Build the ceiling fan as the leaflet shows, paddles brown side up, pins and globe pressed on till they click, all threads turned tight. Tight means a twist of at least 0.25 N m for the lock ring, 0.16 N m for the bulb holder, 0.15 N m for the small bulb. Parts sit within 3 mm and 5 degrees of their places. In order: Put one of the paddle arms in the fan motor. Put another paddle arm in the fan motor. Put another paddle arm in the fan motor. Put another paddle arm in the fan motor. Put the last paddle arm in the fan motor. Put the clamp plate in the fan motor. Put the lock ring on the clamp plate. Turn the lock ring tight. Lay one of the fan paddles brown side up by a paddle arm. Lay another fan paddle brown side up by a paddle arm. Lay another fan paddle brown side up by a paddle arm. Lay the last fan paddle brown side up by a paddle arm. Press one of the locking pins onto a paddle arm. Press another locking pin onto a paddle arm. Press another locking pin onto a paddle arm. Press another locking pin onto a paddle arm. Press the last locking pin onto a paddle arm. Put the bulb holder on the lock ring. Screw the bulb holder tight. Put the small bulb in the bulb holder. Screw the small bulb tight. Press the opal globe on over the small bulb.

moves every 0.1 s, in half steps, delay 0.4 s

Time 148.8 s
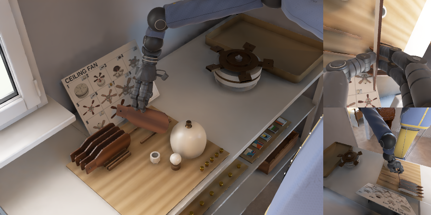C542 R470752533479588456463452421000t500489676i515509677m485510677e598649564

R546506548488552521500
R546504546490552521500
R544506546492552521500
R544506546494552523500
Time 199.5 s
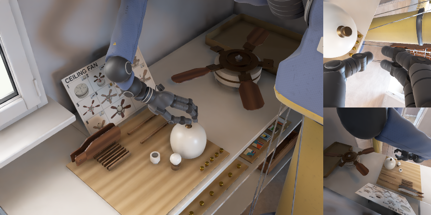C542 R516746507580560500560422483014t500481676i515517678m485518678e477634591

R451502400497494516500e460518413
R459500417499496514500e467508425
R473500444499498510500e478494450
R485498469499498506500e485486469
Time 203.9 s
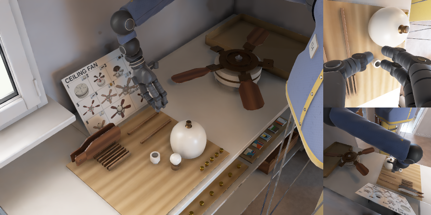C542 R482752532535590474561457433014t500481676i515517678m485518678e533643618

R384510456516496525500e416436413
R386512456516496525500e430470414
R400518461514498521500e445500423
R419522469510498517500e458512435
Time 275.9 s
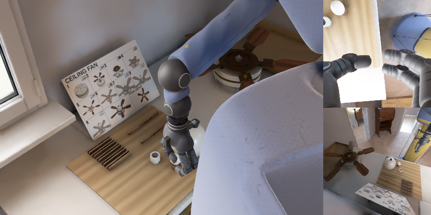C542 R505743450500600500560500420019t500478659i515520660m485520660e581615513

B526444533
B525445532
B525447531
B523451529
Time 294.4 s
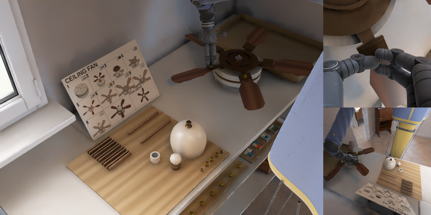C542 R549769626509592461491462408000t500491657i515506659m485506659e605640579

R501496490t500500499
R501496488
hold
R501496492t500501500
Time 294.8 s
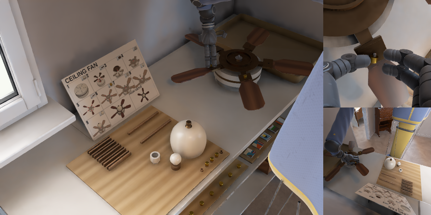C542 R549769625509592461491462408023t500475660i515521660m485521660e606640580

hold
hold
hold
hold
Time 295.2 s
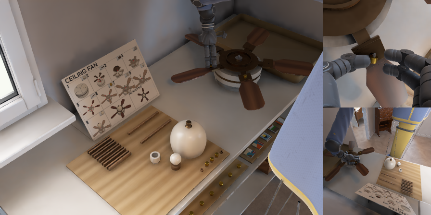C542 R549769624509592461492462408023t500476659i515521660m485522660e607639580

R503498494
hold
hold
hold
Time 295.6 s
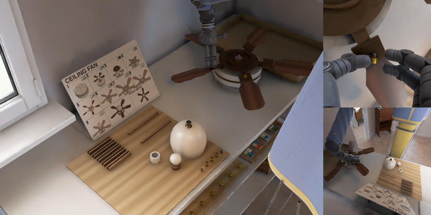C542 R549769624509592461491462408022t500477659i515521660m485522660e608639581

R501498494502506498500
R499498494506514495500
R499498494510518495500
R498500496511522493500
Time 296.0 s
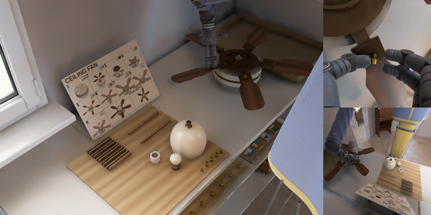C542 R549769624509592461491462408022t500477659i515521660m485522660e608639581

R496500496511526493500
R496500496511526493500m500499500
R496500498511526493500t500502499i500498499m500498499
R498500500511526493500t500503500i500498500m500497500
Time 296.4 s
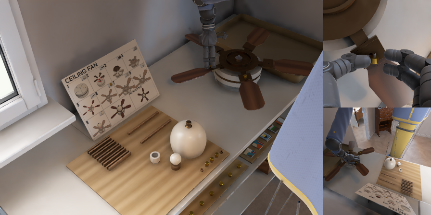C542 R549770624508593465480467408022t500477659i515521660m485522660e612638582

R498500500511524493500t500502499m500498499
R498500500511524493500t500503499i500498499m500497499
R498500498509522493500t500500499i500499500m500499500
R498498498510518495500t500502499i500498499m500498499
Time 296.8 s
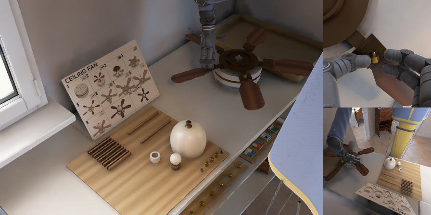C542 R548771624507596472460477411020t500478659i515521660m485521660e618639584

R498498496508514495500t500499501i500500501m500501501
R500498498506512497500
hold
hold
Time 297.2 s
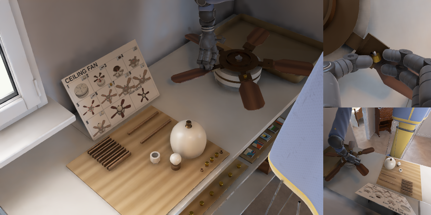C542 R548771625508597477446485417016t500480658i515519659m485518659e621639585

hold
hold
hold
R498496496
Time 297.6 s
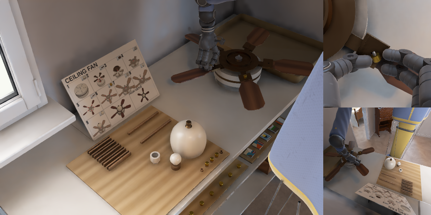C542 R548772625508598481439490422017t500480658i515519660m485519660e623639585

hold
hold
hold
hold
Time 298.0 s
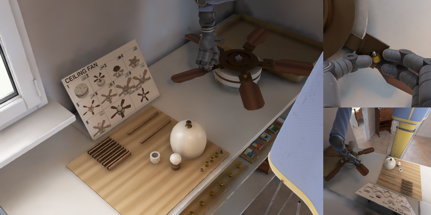C542 R548772625508598481439490421017t500479658i515519660m485519660e623639585

hold
hold
hold
hold
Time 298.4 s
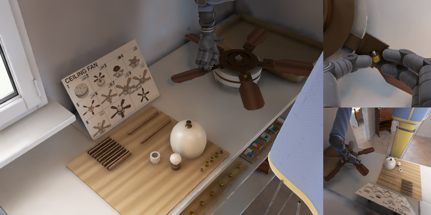C542 R547772625508598481439490421017t500479659i515519660m485519660e623639585

R500498498t500505500i500495500m500495500
R500498500
Rt500505500i500495500m500495500
Rt500504500i500495500m500495500
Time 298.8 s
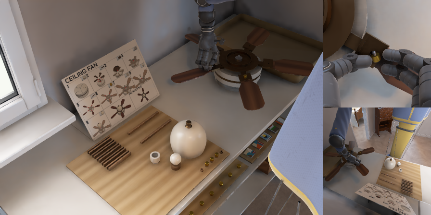C542 R547772625508598481439490421017t500479659i515519660m485519660e623639585

Rt500498500i500500499m500495500
Rm500495500
Rt500500499i500499499m500498499
Rt500503499i500497500
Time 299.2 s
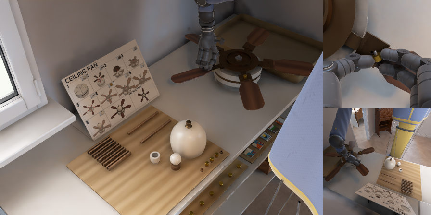C542 R547772626508598481439489421008t500484659i515515661m485514660e622640585

Rt500505498i500495499m500499498
R500494498t500506498i500494498m500498499
R500492498m500498499
R500490498
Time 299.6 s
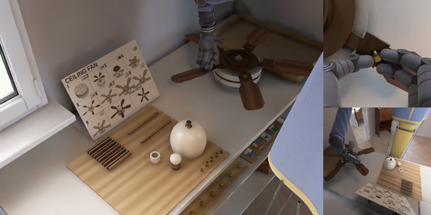C542 R547772626508598481439490421007t500483659i515515660m485509660e622640585

R500490498i500493497m500499500
Rt500504498m500499500
R500494496500500498500
R500496496
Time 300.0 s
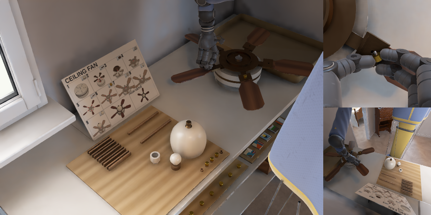C542 R547771626508598481439490421003t500485658i515514661m485508659e622639585

hold
hold
hold
R498476496
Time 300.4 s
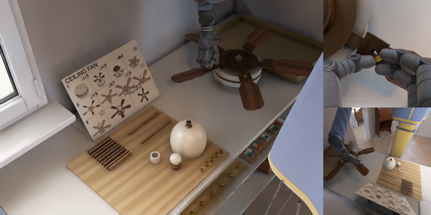C542 R547770626508598481439490421003t500485658i515514661m485507658e622639585

R495456488502498502500
R490458453503496508500
R486474413503494514500e572486518
R482480387506490520500e588490516
R479480373506490522500e581500513
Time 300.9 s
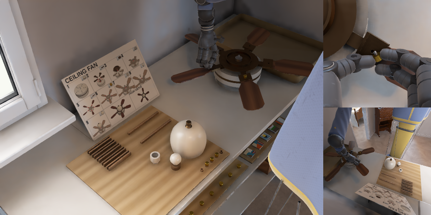C542 R547770626509598481439490421003t500485658i515514661m485507658e622638585

R478482367504490522500e573510508
R478486365504488522500e561514505
R476486366502488522500
R478484365502490522500
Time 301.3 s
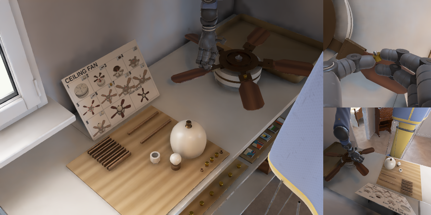C542 R544762610500599485444488418003t500485658i515514661m485507658e638633589

R478484365502490524500
R478486365502488524500e532528497
R478486367500488522500e520528496
R478486367500488522500e518532496
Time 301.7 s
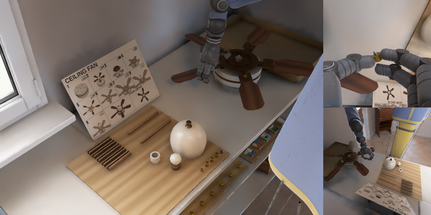C542 R539759582486598489454483413003t500485658i515514661m485507658e651634591

R478488365500488524500e514536495
R478486365500490524500
R478488367500490522500
R479492369500488522500
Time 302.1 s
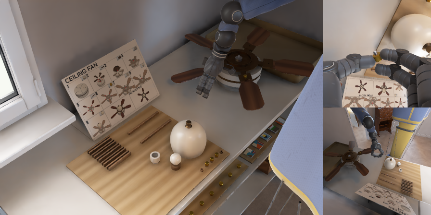C542 R534756554471595490464479409003t500485658i515514661m485507658e657639590

R479504369500488522500e491564487
R479520373500490522500e490578481
R480542389498490520500e500592474
R484562409498492518500e511598469
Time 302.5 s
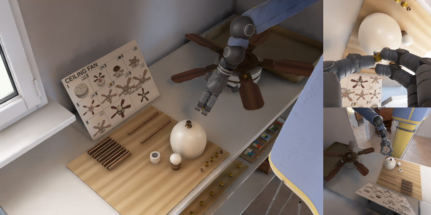C542 R529753525456589488475475406003t500485658i515514661m485507658e656647589

R488578433499494514500
R494590450499496510500
R495596468e523580466
R499598484500498504500e517564470
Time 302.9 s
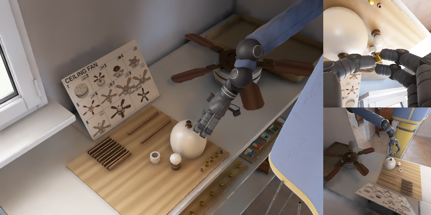C542 R524758499445582484487472405003t500485658i515514661m485507658e652663585

R499582494t500504499i500492496e516548477
R500558496e513534483
R500530498e509516491
Re506504497
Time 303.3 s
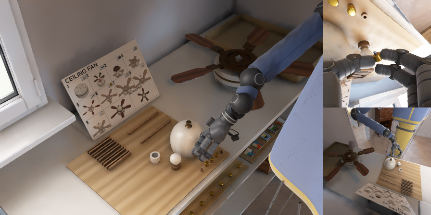C542 R522776488440577481492470405003t500485658i515514661m485507658e653682577

hold
R500500498
hold
hold
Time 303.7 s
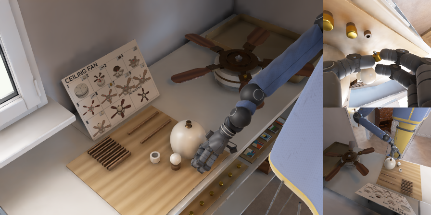C542 R522789487439577481493471405003t500485659i515514661m485507658e655690573

hold
R498500500
hold
hold
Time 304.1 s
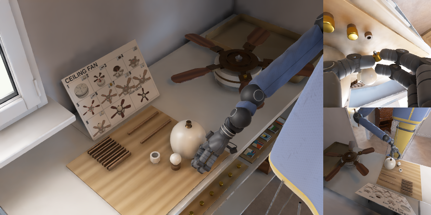C542 R522789487439577481493471405003t500485659i515514661m485507658e655690573

hold
R504504496497500510500
R508510497494500521500
R512514499492500525500
R510512499494502525500
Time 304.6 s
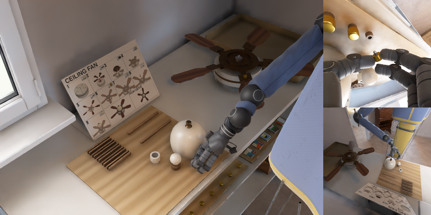C542 R522790487439577481493471405003t500485659i515514661m485507658e655690573

R506512501496502518500
R502508500499500510500
R502506498501500506500e510502497
R502506498e504500500
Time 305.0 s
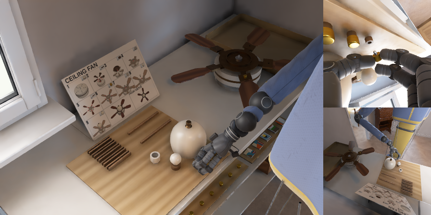C542 R523791487431569478497466406003t500485659i515514661m485507658e665695570

R502504500e506502499
R502504500
R502502500
R502502500
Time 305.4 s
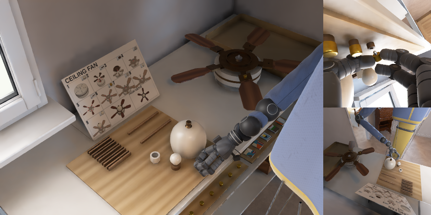C542 R524794487425562477499464407003t500485659i515514661m485507658e670698568

R504502500
R504502500
R506502499
R506500499
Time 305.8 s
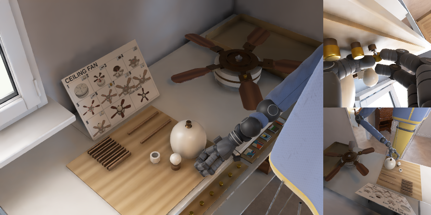C542 R524795487424561477499464407003t500485659i515514661m485507658e671699567

R506500499
R504500500
hold
R502500498
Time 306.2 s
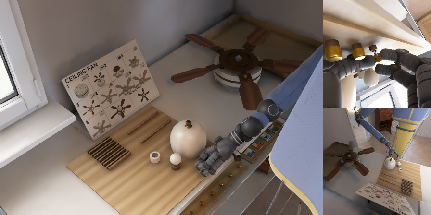C542 R525795488424561477499464407002t500486659i515514660m485507658e672699567

R502500498
R502502498
hold
hold
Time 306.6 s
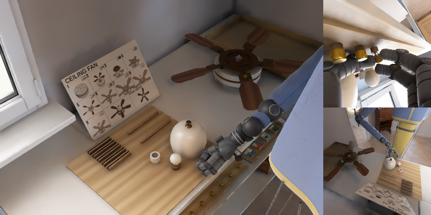C542 R526795488424561477499464407002t500486659i515514660m485507658e673699567

hold
Rt500502499i500496498
Rt500500501i500499500
Rt500498500i500502500m500502500
Rt500497500i500503500m500503500
Rt500496499i500504500m500505500
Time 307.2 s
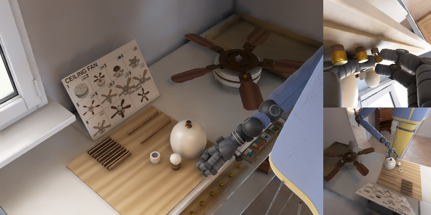C542 R526796488424561477499464407002t500486659i515514660m485507658e673699567

Rt500494500i500506500m500509501
Rt500494499i500503499m500509501
Rm500507501
Rt500496500
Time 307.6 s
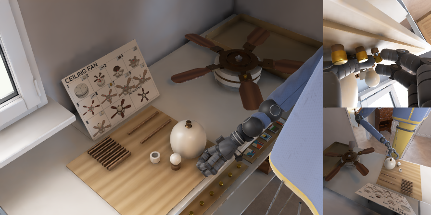C542 R526796488424561477499464407006t500484660i515515661m485508658e673699567

hold
hold
hold
R504478502
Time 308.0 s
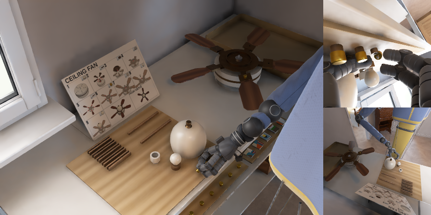C542 R526795488424561477499465406017t500479658i515519660m485517659e673699567

R510452503t500498502
R516420505500498498500t500501500e523448528
R523396506500494496500t500503500e523428538
R527382506503486492500e531426535
R527384506507478487500t500501500i500501500m500501500e536444523
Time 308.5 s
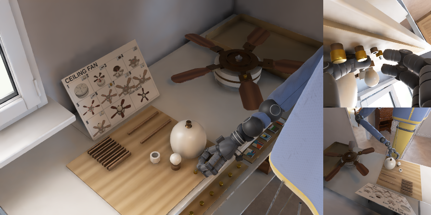C542 R527794488425562478499465406019t500477658i515519660m485519660e674698568

R521408506509468483500e510458519
R515436507512460477500e470464523
R509468507518454472500e426458531
R500492504520452472500e391444536
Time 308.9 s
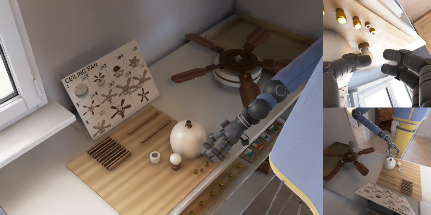C542 R531777490426563475501465406018t500478659i515519660m485519660e679686574

R496512502522450472500
R494526501524450474500
R492536499524452476500
R492544497526450478500
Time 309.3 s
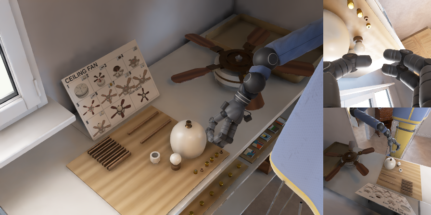C542 R536759491443574465520472406018t500479659i515520660m485519660e674678579

R492546497530450481500
R492546497533452485500e360468480
R492546495533452489500e357456474
R492548495533452491500e365460468
